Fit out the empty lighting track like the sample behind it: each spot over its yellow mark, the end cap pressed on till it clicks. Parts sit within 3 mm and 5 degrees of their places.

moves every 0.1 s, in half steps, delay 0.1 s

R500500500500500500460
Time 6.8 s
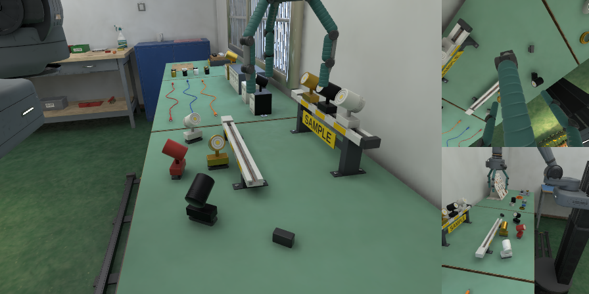C526 R526532377501600500512500401128e473435360

R492506510500490500460
R480516524500476500460
R470524536500462500460
R468526540500452500460
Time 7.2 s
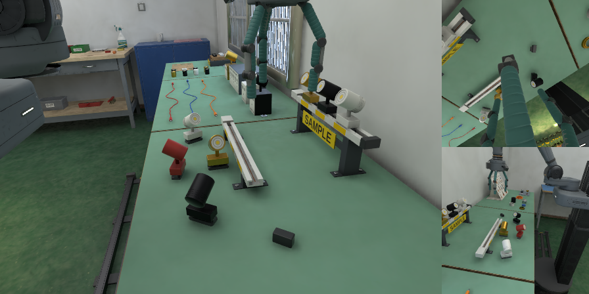C526 R522535381501600500529500404105e471435363

R470526540500446500460
R472524536500446500500
R472522532500446500500
R474522532500446500500
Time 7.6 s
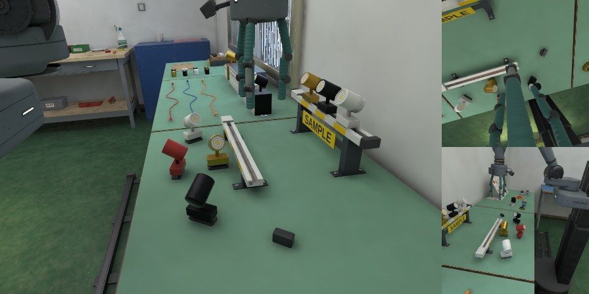C526 R516540389501600500565499424069e470435367

R476520530500446502500
R476520530500444502500
R476520528500446500500
R476520528500446500500
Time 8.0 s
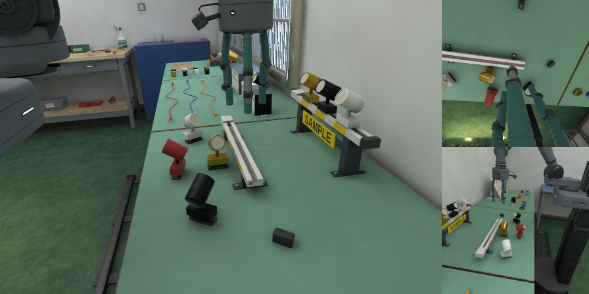C526 R511544395501600500588499453065e469436370

R476518530502446502500
R478518530502446502500
R478520528500446500500
R476520530500446500500
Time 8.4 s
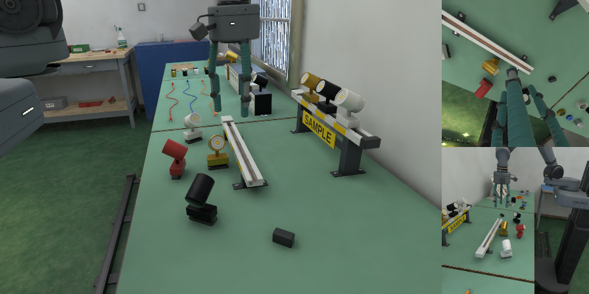C526 R506549403500600500600500497065e468437375

R472522532500446500500
R474522532502446500500
R474524534502446502500
R472526536500448502500
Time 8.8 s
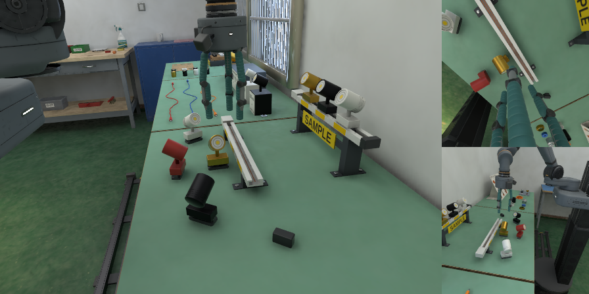C526 R500554410500600500592500538065e468440380

R472528536500454500500
R472530534500462500500
R478530526502474500500
R488526516502488500500
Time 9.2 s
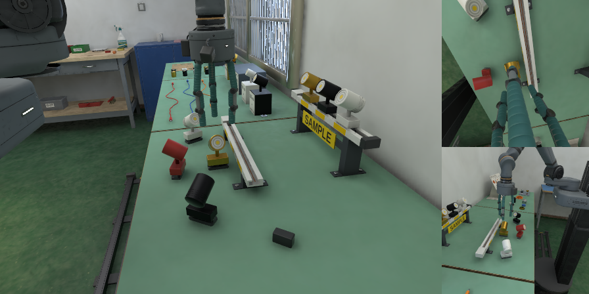C526 R494561417500600500577500563065e467443387

R494520508
R498510506
hold
hold
